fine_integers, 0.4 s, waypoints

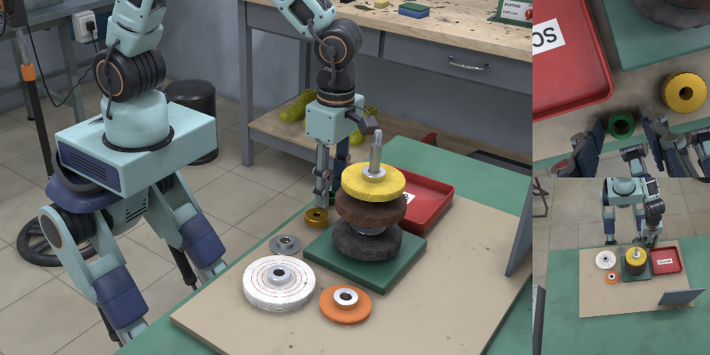R 449 95 39, 1 1 -100, -1 -100 -1, 43. Base. Camera 922 -691 630, -53 67 -53, 78 62 0
44879,9495,3949,-31356,181,-89,4286,0,0,0

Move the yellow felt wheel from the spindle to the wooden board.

49796,3413,16864,-31354,179,-93,4981,-4,-15,0
